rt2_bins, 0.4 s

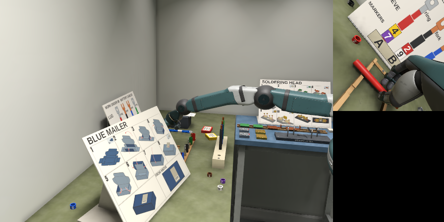R 882 -17 845, 13 -16 -98, 98 18 10, 14, tips 15 32 125, 24 61 126, 6 61 126. Base. Camera 303 1157 1339, 40 -88 -25, -91 -41 0

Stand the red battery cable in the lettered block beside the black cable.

0 128 128 124 128 128 128 255 128 129 127 128 126 127 128 126 127 128 128 128
